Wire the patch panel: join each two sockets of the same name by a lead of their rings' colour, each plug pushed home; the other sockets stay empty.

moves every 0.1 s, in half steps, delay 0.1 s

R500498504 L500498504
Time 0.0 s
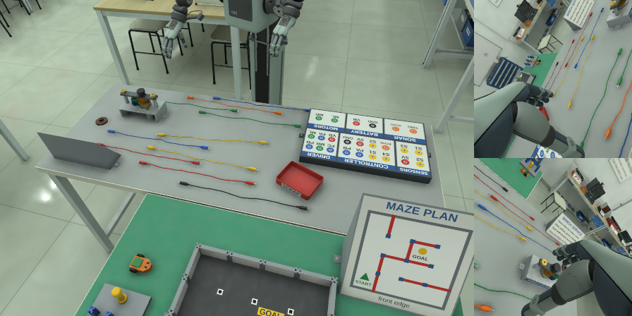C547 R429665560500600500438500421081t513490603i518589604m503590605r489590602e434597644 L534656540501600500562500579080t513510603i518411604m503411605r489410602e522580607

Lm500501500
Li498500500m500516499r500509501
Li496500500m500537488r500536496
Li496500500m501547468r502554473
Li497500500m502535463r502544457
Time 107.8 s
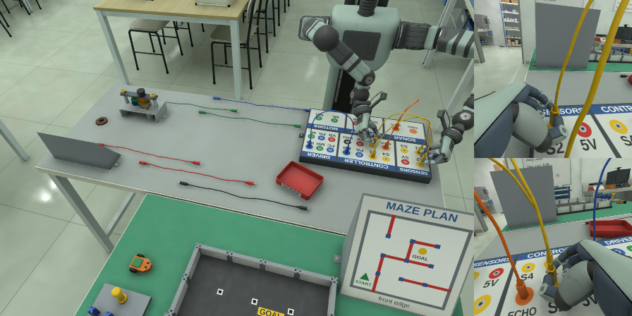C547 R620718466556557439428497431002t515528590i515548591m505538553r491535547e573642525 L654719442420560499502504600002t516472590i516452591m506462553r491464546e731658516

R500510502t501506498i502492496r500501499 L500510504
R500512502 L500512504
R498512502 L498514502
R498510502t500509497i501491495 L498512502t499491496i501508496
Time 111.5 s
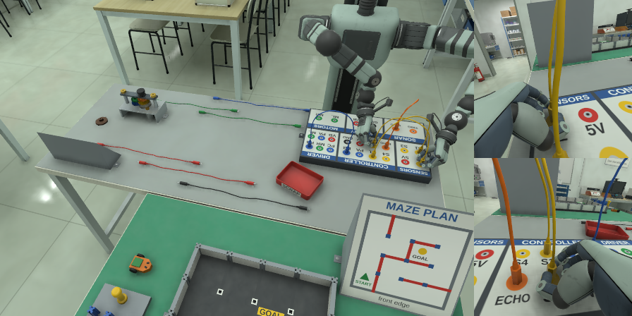C547 R620724467544572446428492431001t519529589i516548591m505538553r491536546e576646524 L654725442431572492502514599001t519470588i515452591m506462553r491464546e729657514

L504534504
L506536504
L506534504
L506536504
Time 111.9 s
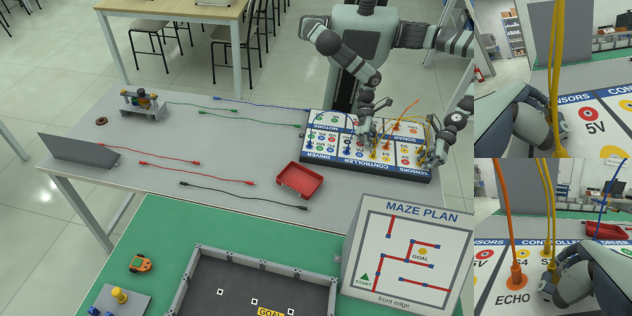C547 R620724467544572446428492431001t519529589i516548591m505538553r491536546e576646524 L654726442431572491503515599001t520470587i515452591m506462553r491464546e728657513

hold
hold
R498508504t499508496i501491495 L506516504t498493498i502508496
R498498504t500499500i500499500 L506500506t499500500i500501500
R498496504i500501500 L504498504t500501500i500500499e510504510
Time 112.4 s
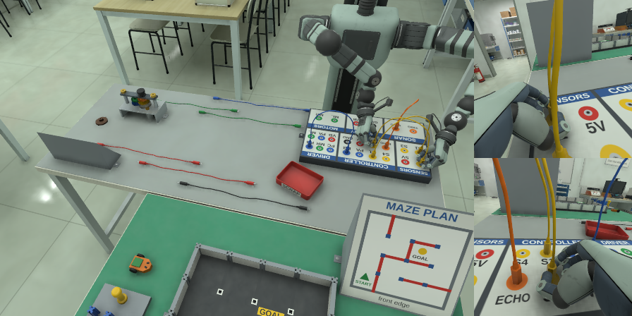C547 R620723467543572447428493431002t519529589i516548591m505538553r491536546e576646524 L654726442432573492503514599001t520470588i516452591m506462553r491464546e728657513

R498494506i501500500 L504496504t500500499i500501500e506506506
R492484512i500500499 L512484506i500500499
R483468521t500500499i500500499 L522466507t500499499
R471438531500498502500t500496501i499504499 L532436509500500498500t499503500i499497499
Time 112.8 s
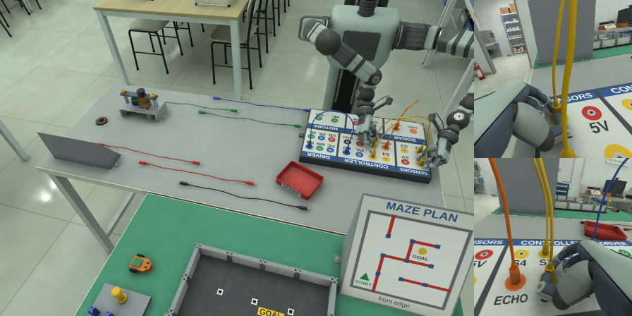C547 R619720469543573447428493431004t519527589i516549591m505538553r491536546e575643525 L657723442432573493502512599002t520472588i516451591m506462553r491464546e732657517

R461418536504498504500t498492501i499509500m500499504r500499504 L536420507500502492500t497508502i498491500m500501504r500501503
R459412524508496510500t497494501m500498506r500498505 L516414497501504480500t496507502m500502506r500501504
R460416508515492513500t497497500i499505500m500498506r500498506 L494422488503504468500t496504502m500502506r500501504
R462420496517490515500t497499500m500500505r500499505 L479426481502504462500t497502501i500498500m500500505r500501505
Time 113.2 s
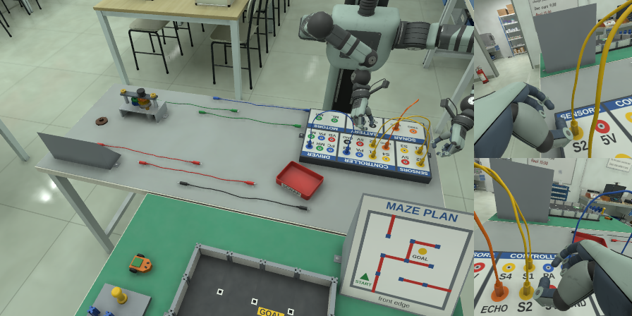C547 R611703474540579453430493428013t516521590i515558591m505536558r492534551e564628532 L662706441442581495506511599013t517478589i514442591m506464558r491465550e734649521

R464420493517490515500i499500500m500501504r500500504e450456538 L477428481502506462500t498501501m500499504r500501505
R466420495517490517500e459462536 L477426483500506462500
R466420497517490517500 L477426485500506462500
R466420497515490517500 L477426485500506462500t499500500r500500501
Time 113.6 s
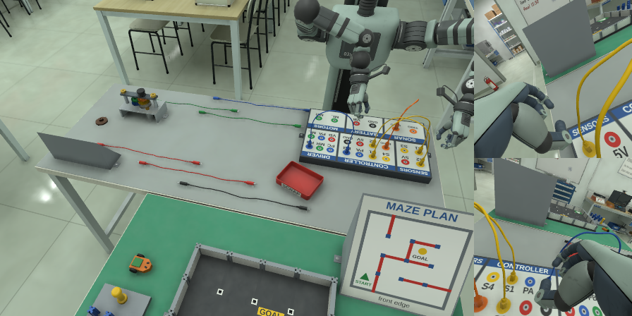C547 R604689473535587465436494423014t514520590i514558591m505537562r492534555e557621538 L658693437462593497511508599014t515479590i514442591m506463562r491466555e725637517

R462420496515490519500 L477430485499506464500
R450422492517488523500 L477436483499506466500
R434428491519486525500e498464538 L479444485499506468500
R415450487519486525500e493474532 L481458487499506474500
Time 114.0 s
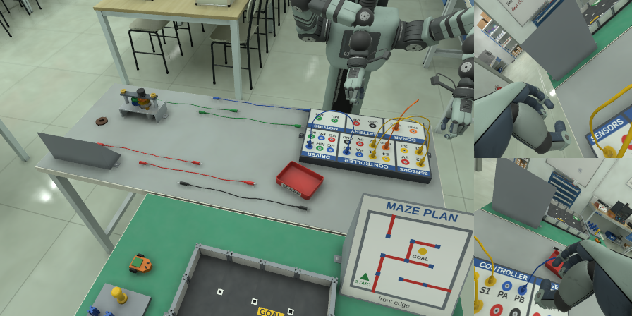C547 R593671472522596480444496417014t514520590i514558591m505537562r491534555e553611548 L654678433489599497518505598014t514479590i514442591m506463562r491466555e705619514

R401472484519486525500 L484470491497504480500
R395490482517486527500 L486484493497502486500
R393498482515486527500 L488494492498502490500
R395506484515488527500 L486504489500502490500
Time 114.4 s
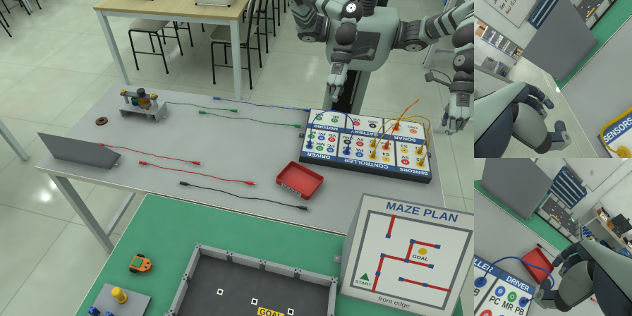C547 R571668468505600495454497411014t514520590i514558591m505537562r491534555e550610552 L651674431501600496521504598014t514479590i514442591m506463562r491466555e696616514

R397514486513488527500 L481510487500502488500
R403532486513486527500 L475516481497504482500
R409550486513484527500 L469522475497506476500
R417564487513486529500 L461530468497506472500
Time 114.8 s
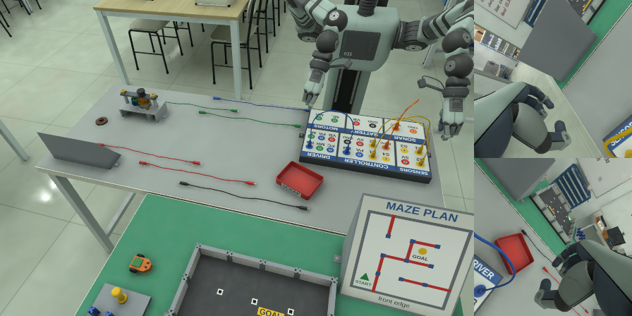C547 R552672466488599504462499408014t514520590i514558591m505537562r491534555e548611551 L648677427511599495524503597014t514479590i514442591m506463562r491466555e689616511

R423570489511486528500 L454534464495506470500
R442560492507488522500e485532475 L461528470495506472500
R458544498505492516500 L471520481495506478500
R480522501502496510500 L488508492
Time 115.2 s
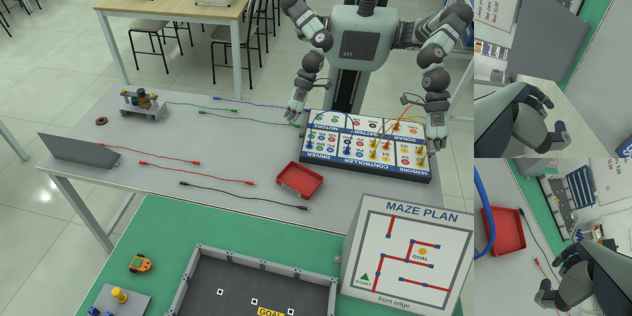C547 R537686464470595509470500404014t514520590i514558591m505537562r491534555e545617546 L639683420530595491528500596014t514479590i514442591m506463562r491466555e670620506

hold
hold
L502500504500500500500
hold
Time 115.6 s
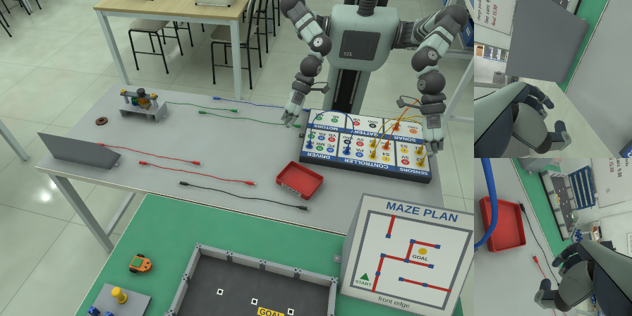C547 R535687464467594510472500404014t514520590i514558591m505537562r491534555e545618545 L639684420532594490529500596014t514479590i514442591m506463562r491466555e666621506

hold
L502500502
hold
hold
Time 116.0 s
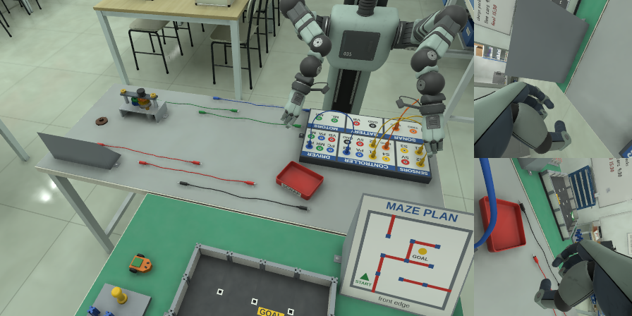C547 R535687464467594510471500404014t514520590i514558591m505537562r491534555e545618545 L639684419533594490529500596014t514479590i514442591m506463562r491466555e666622506

hold
hold
B500499500
B500495500
B501489500
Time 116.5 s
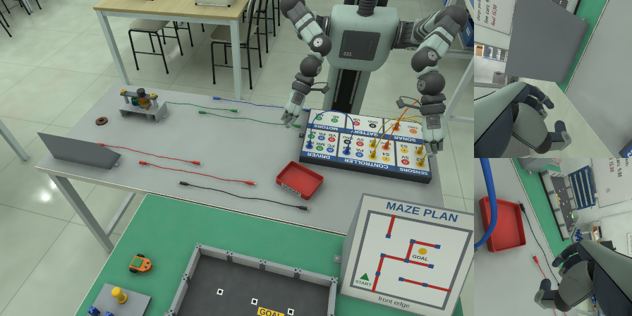C547 R535687464467594510471500404014t514520590i514558591m505537562r491534555e545618545 L639684419533594490529500596014t514479590i514442591m506463562r491466555e666622506

B501483500
B502477500
B502471500
B502466500
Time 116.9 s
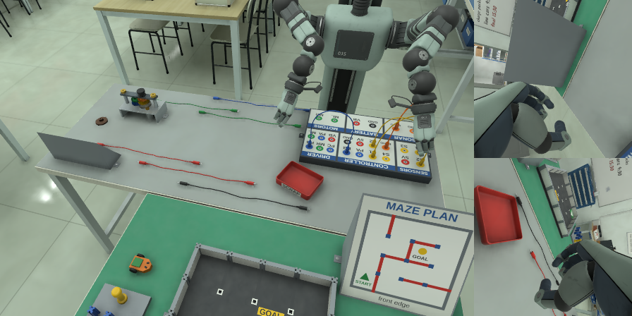C547 R528687465467594510471500404014t514520590i514558591m505537562r491534555e538618547 L631684421532594490529500596014t514479590i514442591m506463562r491466555e660622507

B502461500
B503456501
B503451501
B504447500
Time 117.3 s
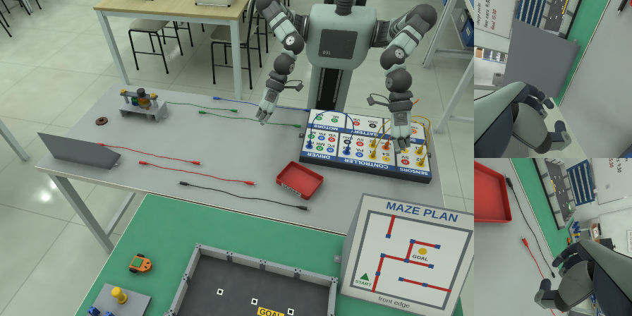C547 R509687470467594510472500404014t514520590i514558591m505537562r491534555e518618551 L612684426532594490529500596014t514479590i514442591m506463562r491466555e639622512

B504443500
B504440501
B504436501
B504433500
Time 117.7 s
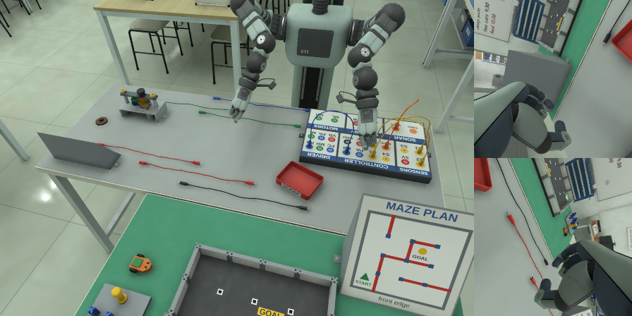C547 R488687474467594510472500404014t514520590i514558591m505537562r491534555e500618555 L591684430533594490529500596014t514479590i514442591m506463562r491466555e622622516

B504431500
B505429500
B505427501
B505426501
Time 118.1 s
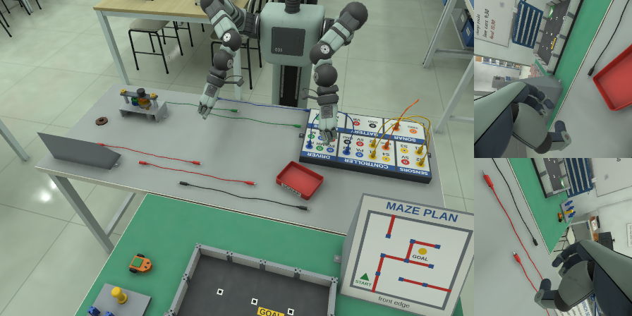C547 R455687482467594510472500404014t514520590i514558591m505537562r491534555e464618563 L559684438533594490529500596014t514479590i514442591m506463562r491466555e586622524

B505426501
B505426500
B505426500
B505427500
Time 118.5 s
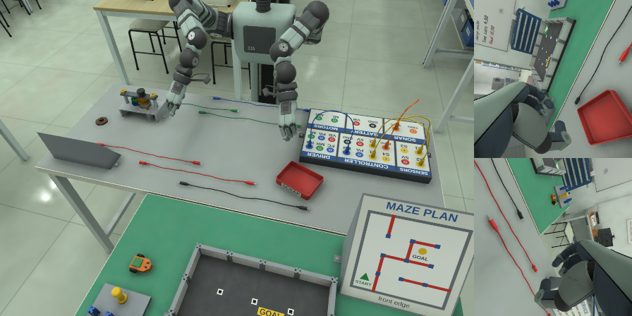C547 R428687487467594510472500404014t514520590i514558591m505537562r491534555e441618568 L532684444533594490529500596014t514479590i514442591m506463562r491466555e563622529

B505428501
B504430501
L502500502 B504432501
B504435500
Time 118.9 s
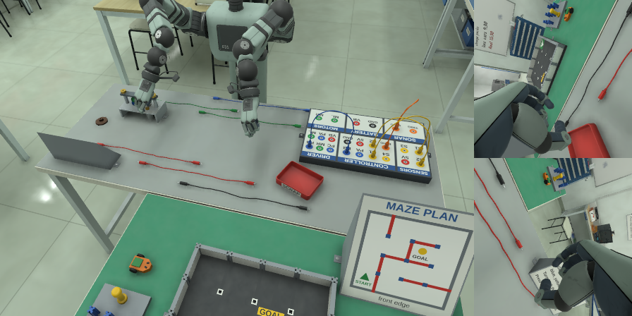C547 R396687494467594510472500404014t514520590i514558591m505537562r491534555e405618576 L500684451533594490528500596014t514479590i514442591m506463562r491466555e527622537

B504438500
B504442500
B504445501
B504449501
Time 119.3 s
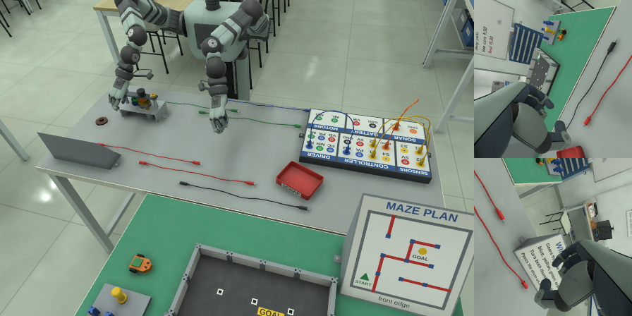C547 R374687499467594510472500404014t514520590i514558591m505537562r491534555e386618580 L478684456533594490528500596014t514479590i514442591m506463562r491466555e508622541

B503454500
B503458500
B502464500
B502469501
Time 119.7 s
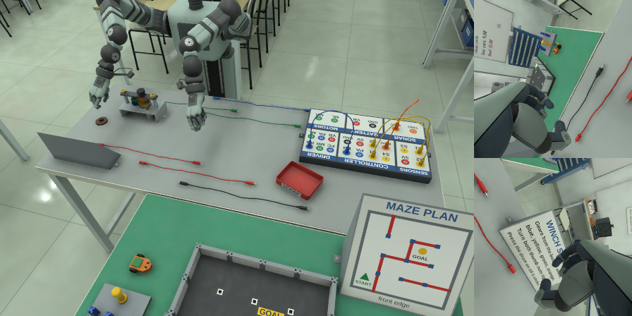C547 R355687503467594509472500404014t514520590i514558591m505537562r491534555e366618584 L459684460533594490528500596014t514479590i514442591m506463562r491466555e488622546

B502475500
B501480500
B501486500
B500492500
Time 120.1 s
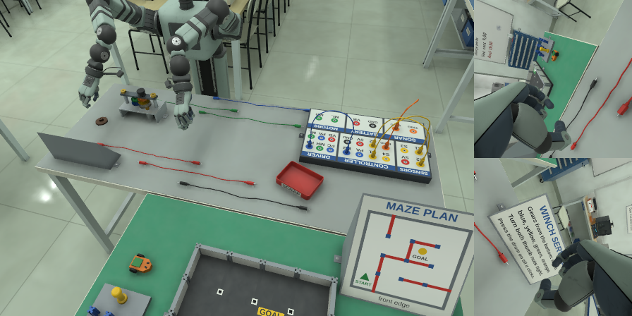C547 R346688505467594510472500404014t514520590i514558591m505537562r491534555e356618586 L450684462533594490528500596014t514479590i514442591m506463562r491466555e478622548

hold
hold
hold
hold
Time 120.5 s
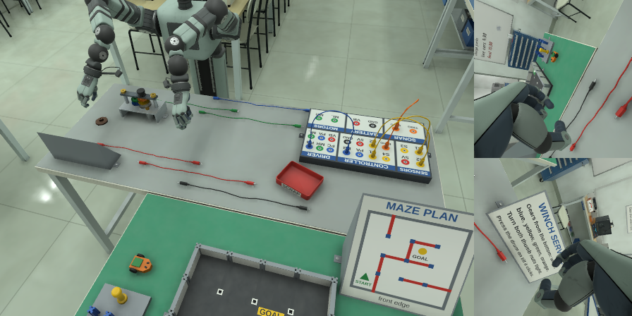C547 R345687505467594509472500404014t514520590i514558591m505537562r491534555e354618587 L449684462533594490528500596014t514479590i514442591m506463562r491466555e476622548

hold
L496516500498500490500
R502498502 L496538496495500482500
R502498502 L496566496493498472500
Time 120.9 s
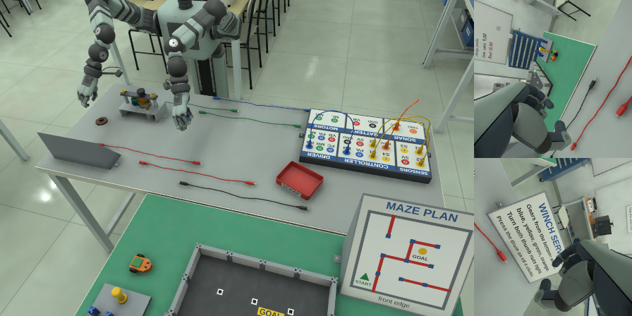C547 R345687505467594509472500404014t514520590i514558591m505537562r491534555e354618587 L449686462537592489528500596014t514479590i514442591m506463562r491466555e474622548

L498584498491498466500
L498594500489498464500
L500594500489498464500
L500592500493500470500
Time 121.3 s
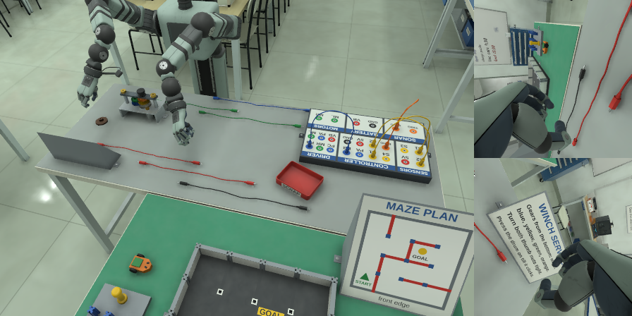C547 R345687505467594510472500404014t514520590i514558591m505537562r491534555e354618587 L449706460560578483527500596014t514479590i514442591m506463562r491466555e459636545

L500588502495500480500
L502570502496500490500
L502550502498500496500
L502524502
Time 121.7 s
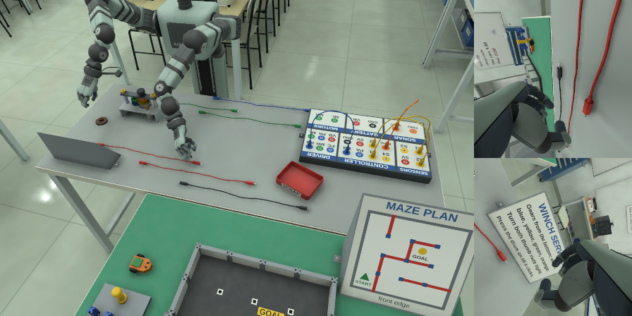C547 R345687505467594510472500404014t514520590i514558591m505537562r491534555e354618587 L449720460567572481527500596014t514479590i514442591m506463562r491466555e453647543

hold
hold
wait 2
R502500502 L504498502
R504500502 L504496502
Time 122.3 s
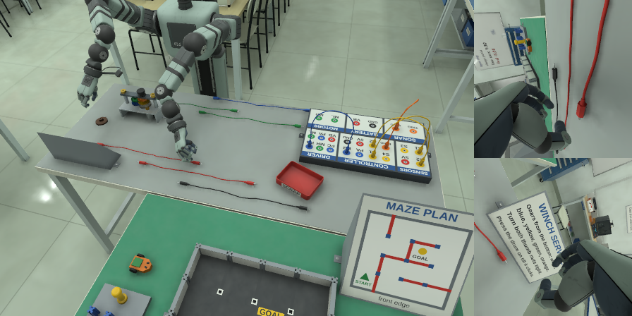C547 R345687505467594510472500404014t514520590i514558591m505537562r491534555e354618587 L449722460567572481527500596014t514479590i514442591m506463562r491466555e452650543

R504498502
hold
hold
hold
L502518504
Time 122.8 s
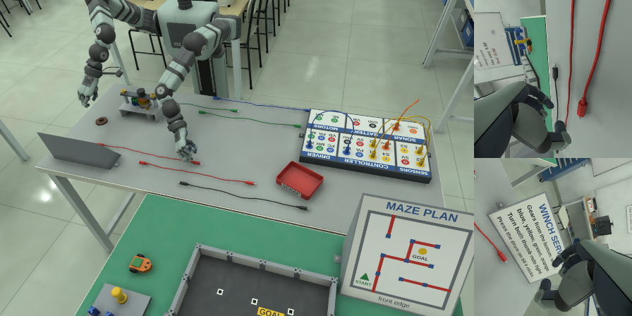C547 R345687505467594510472500404014t514520590i514558591m505537562r491534555e354618587 L449722460567572481527500596014t514479590i514442591m506463562r491466555e453650543

L504536504
L504546504
L502542502
L500534504
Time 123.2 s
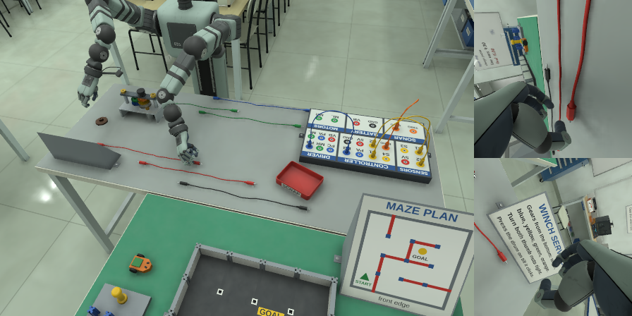C547 R345687505467594509472500404014t514520590i514558591m505537562r491534555e354618587 L449728460567572481527500596014t514479590i514442591m506463562r491466555e452654542

L500522504
L502510504
L502502502
Li500500501
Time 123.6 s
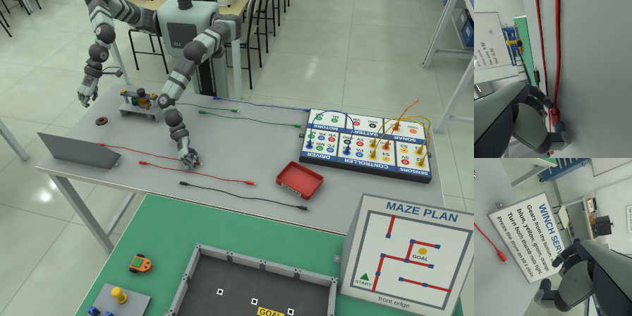C547 R345687505467594509472500404014t514520590i514558591m505537562r491534555e354618587 L449733460567572481527500596014t514479590i514442591m506463562r491466555e451659542

hold
Lt501501501
hold
Lt501499501i500501501
Lt501495500i501505500
hold
Li501505500
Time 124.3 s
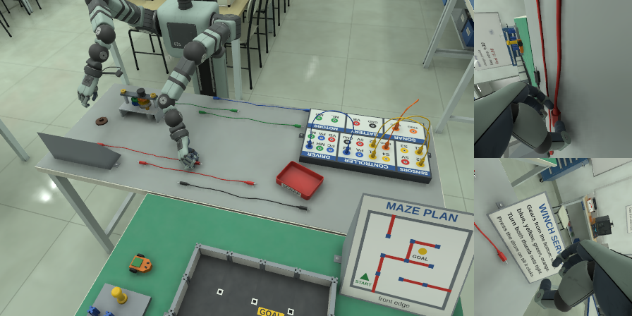C547 R345687505467594509472500404014t514520590i514558591m505537562r491534555e354618587 L449733460567572481527500596012t514478591i514443592m506463562r491466555e451659542

Li500505500
Lt500498500
Li500505500
Lt500497500i500505500
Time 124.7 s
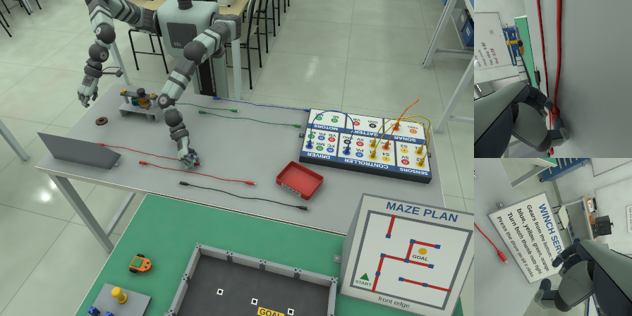C547 R345687505467594509472500404014t514520590i514558591m505537562r491534555e354618587 L449733460567572481527501596005t514474590i515449592m506463562r491466555e451659542

Lt501499499i501503499
Lt501492496i502508495m500500498r500500498
Lt502486492i503513491m500500497
Lt502485492i503514491r500500497
Lt502484492i503515492m500500497
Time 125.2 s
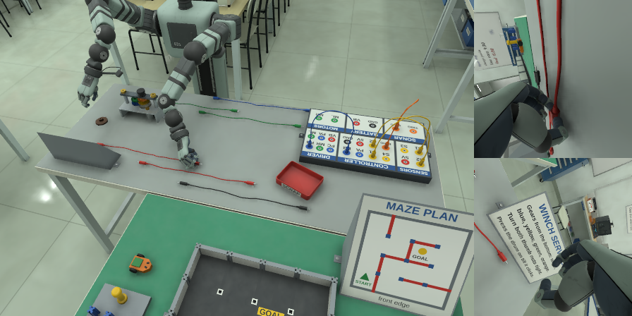C547 R345687505467594509472500404014t514520590i514558591m505537562r491534555e354618587 L449733460567572481527500596002t515472589i516452590m506463560r491466554e451659542

L500494506r500500498
L496482506m500500497r500500498
L492462504t502487494i503513492r500500498
L490446506500500504500t501491496i502509494m500500497r500500498
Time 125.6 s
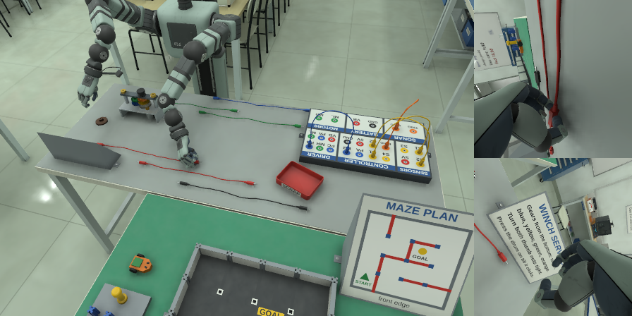C547 R345687505467594510472500404014t514520590i514558591m505537562r491534555e354618587 L449732460567572481527500596001t515471589i515452591m506463557r491466551e451657542

L492448512505500516500t500494497i501507496r500499498
R500498502 L495456516507502528500m500500498r500499498
L497468516509504536500m500499498r500499498e568442489
R500500500 L497474514510504538500
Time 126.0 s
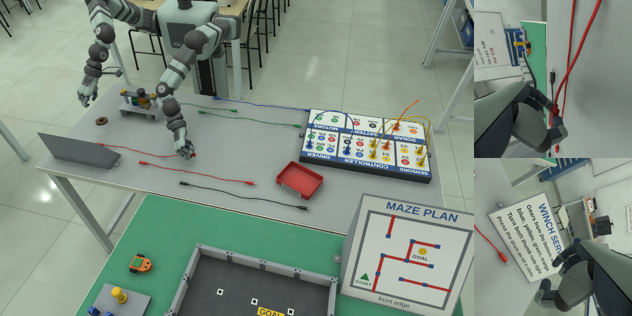C547 R345687505467594509472500404014t514520590i514558591m505537562r491534555e354618587 L446722463557581483528500596002t515472590i515452591m506463554r491465549e460642542

L499478514512502538500t501493497r500499499
L497478516512502538500r500499499
R498498500 L495484518512504538500
R498498500 L495488522512504538500
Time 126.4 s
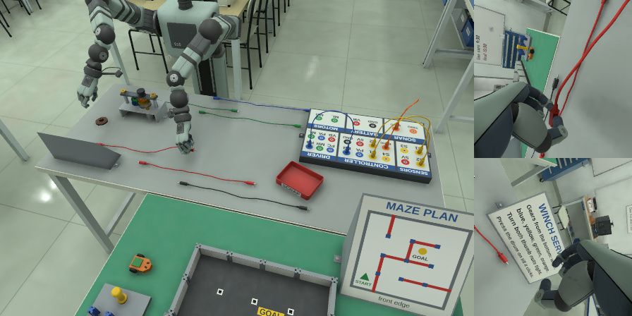C547 R345687505467594510472500404014t514520590i514558591m505537562r491534555e354619587 L445718465533594490530500595002t515472590i515452591m506462553r491464547e475635541

R498500500 L493494524512504538500
R498500500 L493498524511502536500
L495498520509502530500
L497498516507502522500
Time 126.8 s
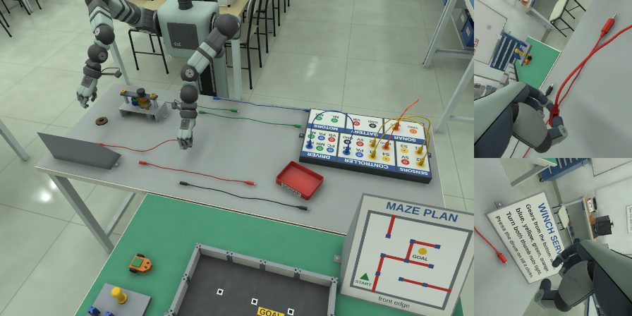C547 R344687504467594510472500404014t514520590i514558591m505537562r491534555e354619586 L443718470510599497532500595002t515472590i515452591m506462553r491464547e486633541

R498500502
hold
hold
R500498502 L498500502500500500500
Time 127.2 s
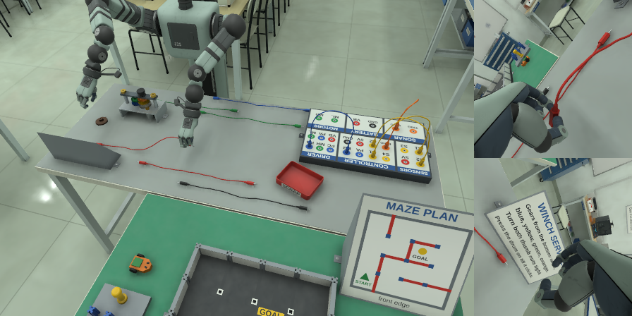C547 R344688504467594510472500404014t514520590i514558591m505537562r491534555e354619586 L442717471500600500533500594002t515472590i515452591m506462553r491464547e491634541

hold
hold
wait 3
B501503500
B502512500
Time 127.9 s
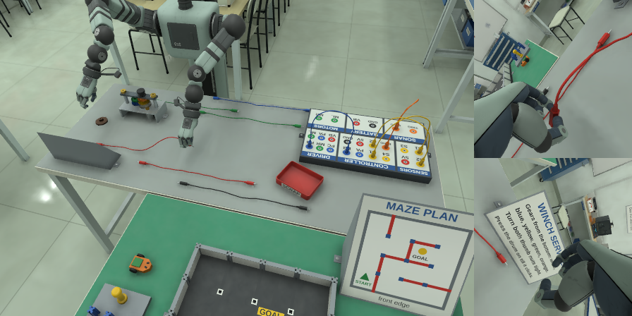C547 R344688504467594510472500404014t514520590i514558591m505537562r491534555e354619586 L442718471500600500533500594002t515472590i515452591m506462553r491464547e491634541

L500500502 B505524499
B507537499
B510548499
B511556499
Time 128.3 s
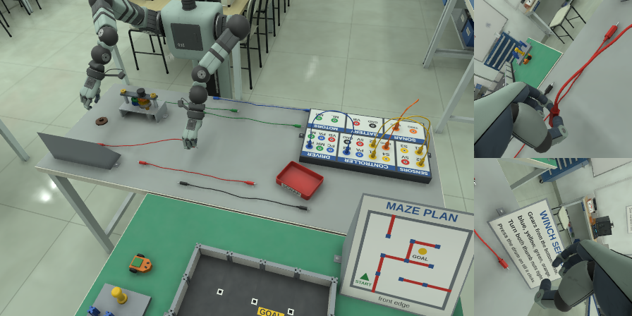C547 R351688501468594509472500404014t514520590i514558591m505537562r491534555e362619582 L448717468501600500533500594002t515472590i515452591m506462553r491464547e499634537

B513560498
B513562498
B512560498
B511557498
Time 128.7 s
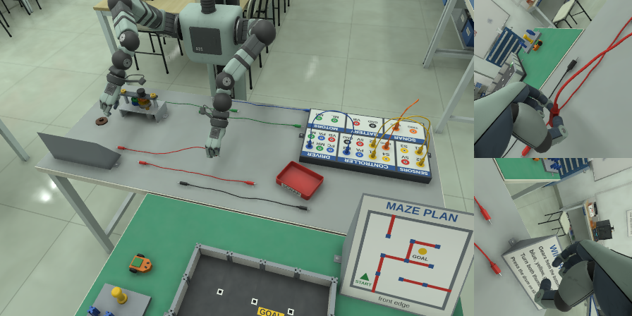C547 R376688487467594510472500404014t514520590i514558591m505537562r491534555e389619568 L474718454500600500533500594002t515472590i515452591m506462553r491464547e526634522

B510550499
B509541499
B506529499
B503516499
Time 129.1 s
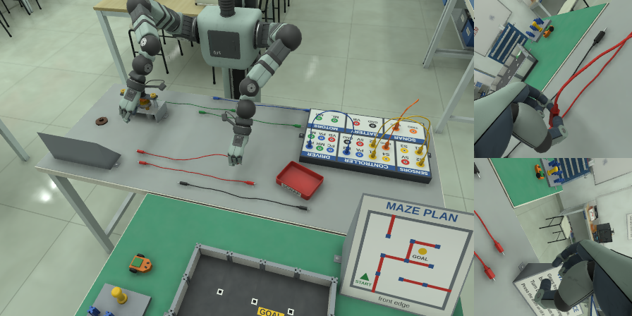C547 R393687479467594510471500404014t514520590i514558591m505537562r491534555e403619561 L490718445500600500534500594002t515472590i515452591m506462553r491464547e540634515

hold
Lt500494498
hold
hold
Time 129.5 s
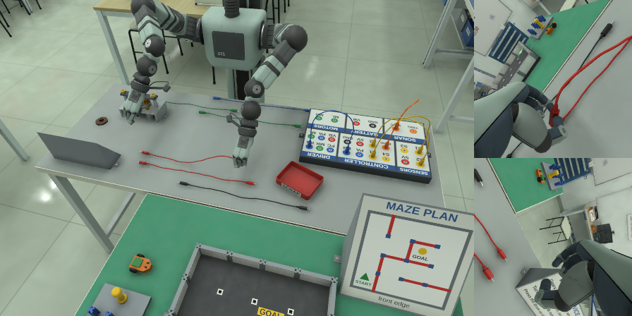C547 R395687478467594510471500404014t514520590i514558591m505537562r491534555e406619560 L492717444501600500534500594002t515472590i515452591m506462553r491464547e543634513

hold
hold
hold
hold
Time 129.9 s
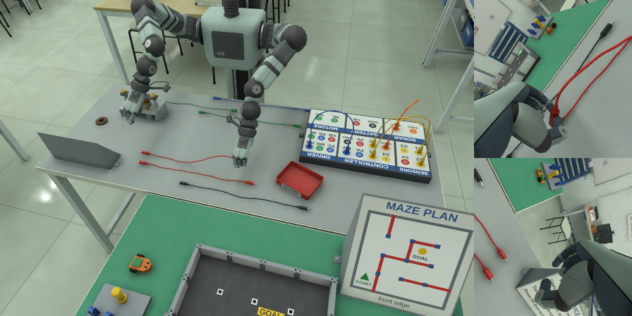C547 R396688477467594510471500404014t514520590i514558591m505537562r491534555e407619559 L493718443500600500534500594003t515472590i515452591m506462553r491464547e543634513

hold
hold
R496514506502502508500t500498500i500502500
R494532508505504518500
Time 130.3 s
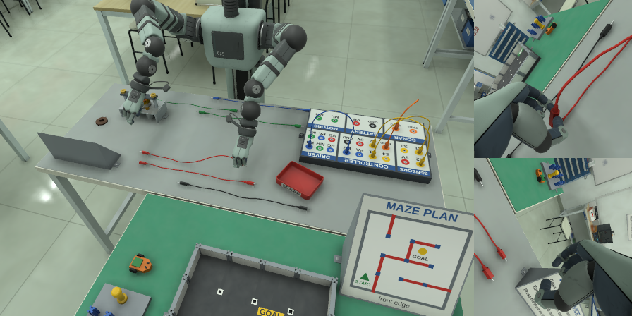C547 R396688478467594510471500404014t514520590i514558591m505537562r491534555e407619559 L493718444500600500534500594003t515472590i515452591m506462553r491464547e543634513

R496556508507504528500
R498572506509504534500
R500584504511506536500
R500586502511506534500
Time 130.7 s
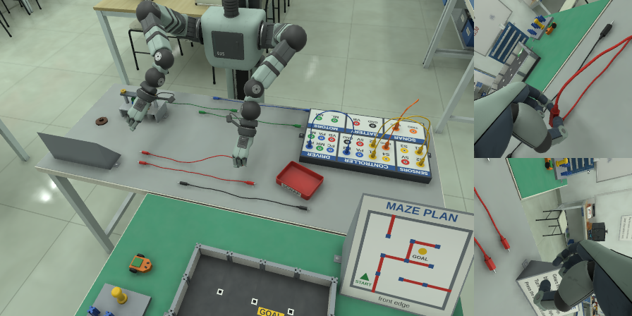C547 R394698479452586516469500405017t514519590i514560591m505537562r491534555e413624553 L493718444500600500534500594003t515472590i515452591m506462553r491464547e543634513

R500586504509506528500
R498584504505504520500
R498568504502502512500
R498548504
